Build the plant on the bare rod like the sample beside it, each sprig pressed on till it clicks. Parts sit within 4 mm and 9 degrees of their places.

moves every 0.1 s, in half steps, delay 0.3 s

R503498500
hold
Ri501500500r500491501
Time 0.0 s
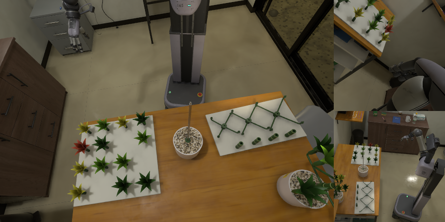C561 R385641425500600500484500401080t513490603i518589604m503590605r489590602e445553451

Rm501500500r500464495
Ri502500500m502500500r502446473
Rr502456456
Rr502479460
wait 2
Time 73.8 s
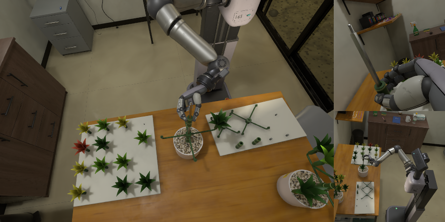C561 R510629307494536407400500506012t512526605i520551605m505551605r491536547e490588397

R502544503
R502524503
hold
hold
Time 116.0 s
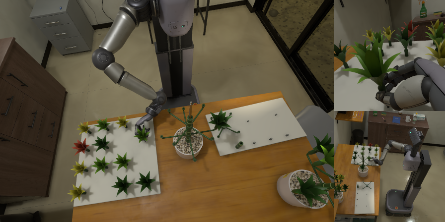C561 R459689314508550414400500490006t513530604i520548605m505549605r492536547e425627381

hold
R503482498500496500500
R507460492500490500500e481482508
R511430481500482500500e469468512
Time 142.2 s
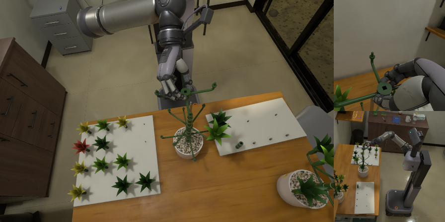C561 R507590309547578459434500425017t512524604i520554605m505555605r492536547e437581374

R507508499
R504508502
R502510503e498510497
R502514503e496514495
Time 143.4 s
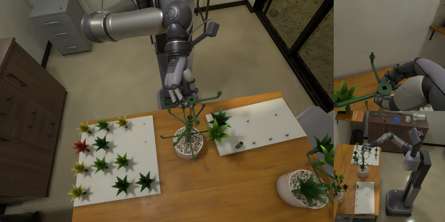C561 R510596307548578459435500424017t512524604i520554605m505555605r492536547e439584372

R502550503
R504562502
R502572503
R502576503
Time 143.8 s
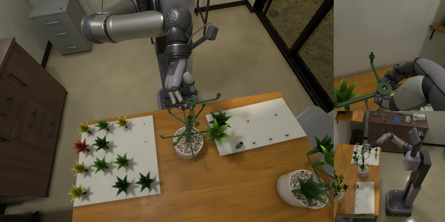C561 R510600307548578459435500424017t512524604i520554605m505555605r492536547e438586372

R502564503
R502548503
R502526503
hold
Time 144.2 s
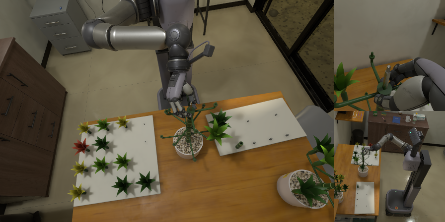C561 R510613307548578459435499424017t512524604i520554605m505555605r492536547e436591372

hold
hold
Rt501508498i499495499m500495498
Rt500503500i500498500m500498500
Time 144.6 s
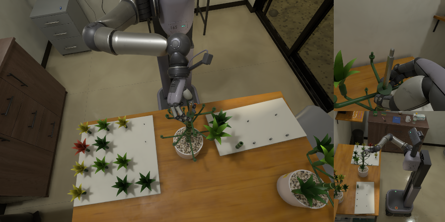C561 R510617307548578459435500424017t512524604i520554605m505555605r492536547e436592372

Rt500499500i500501500m500501500
Rt500498500i500502500m500502500
Rt500497500i500503500m500503500
Rt500496500i500504500m500504500
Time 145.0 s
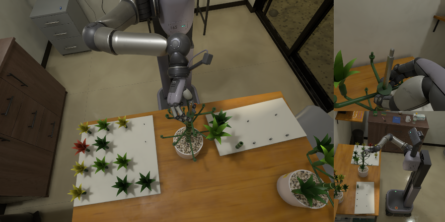C561 R510617307548578459435500424019t512523605i521554606m505556606r492536547e436592372

Rt500496500i500505500m500505500r500499504
R502498503m500502500
Rr500499504
Rt501499500r500499504
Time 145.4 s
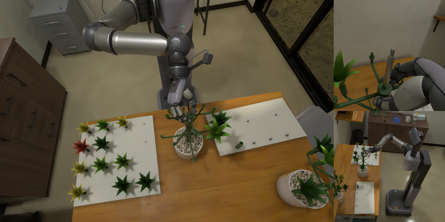C561 R510617307548578459435500424027t512519605i520559606m505560606r492536548e436592372

R500496503t501500500i499499500r500499504
R492484509e491500505
R484470518r500500502e482498509
R474456525
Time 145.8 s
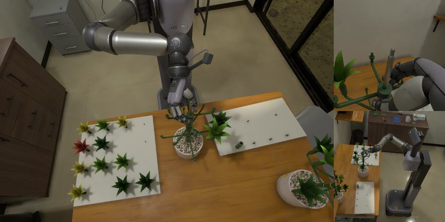C561 R510617307548578459435500424030t513518605i520561606m505561605r492534553e436592372

R463448531
R444450532499504498500
R421458532498508497500
R397478528496512495500
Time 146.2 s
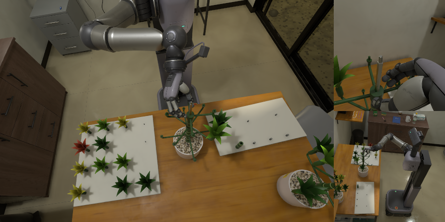C561 R506610310548578459435500424029t513518605i519560606m505561606r492534555e432591374

R382502521495516497500m501499500
R377528512493520495500
R380546506493522495500
R386560503493522495500e430548570
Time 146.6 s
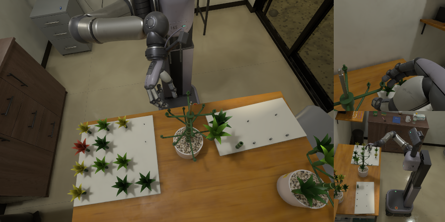C561 R490606315547576454430499428029t513518605i519560606m505561606r492534555e419591383

R388568504493520495500
R390576505493520495500
R394578507493520495500
R396582510493520495500
